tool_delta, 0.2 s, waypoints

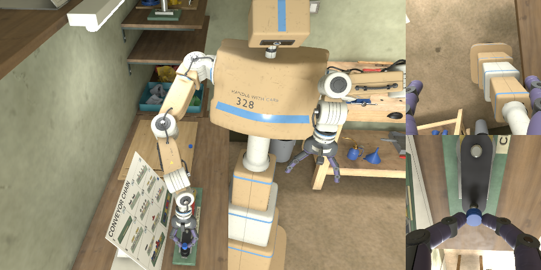R -76 1085 683, -2 98 -20, 100 0 -7, 17, tips 0 -16 146, 0 18 146. L 340 716 696, 0 100 0, -96 0 28, 126, tips 0 75 146, 0 -74 147. Base. Camera 1160, 0 63 78, 100 0 0

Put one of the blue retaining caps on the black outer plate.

R501499500500500500485t500505498i500492498 L500500500500500500500 B500500500
